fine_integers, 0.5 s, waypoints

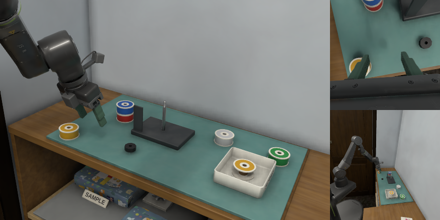R 520 -319 865, 18 -34 -92, -87 -48 1, 67. Base. Camera -321 -124 1311, 80 -40 -44, -42 -91 5
51991,-31916,86451,24957,-14683,4927,6657,0,0,0

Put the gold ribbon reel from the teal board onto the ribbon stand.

57870,-25773,86770,25935,-13383,5081,6657,-6,7,0
